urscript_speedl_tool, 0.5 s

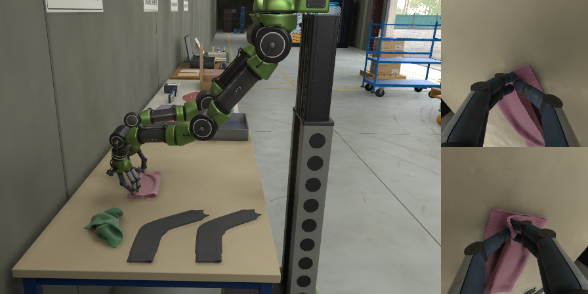R -355 702 1712, 39 92 7, 80 -38 47, 0, tips 0 -8 144, 12 1 145, -12 1 145. L -347 703 1495, 39 92 -8, -79 38 49, 0, tips 0 9 146, 12 -5 147, -12 -8 146. Base. Camera 1556, 1 32 95, 100 -2 0

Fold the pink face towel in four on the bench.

speedl(in_tool([0.009, -0.021, -0.002, 0.00, 0.00, 0.00]), a=5) # right
rq_move(254) # right
set_thumb([0.000, 0.000, 0.000]) # right
set_index([0.000, 0.000, 0.000]) # right
set_middle([0.000, 0.000, 0.000]) # right
speedl(in_tool([0.018, 0.018, -0.002, 0.00, 0.00, 0.00]), a=5) # left
rq_move(255) # left
set_thumb([0.000, 0.000, 0.000]) # left
set_index([0.000, 0.000, 0.000]) # left
set_middle([0.000, 0.000, 0.000]) # left
set_base([0.000, 0.000, 0.000])
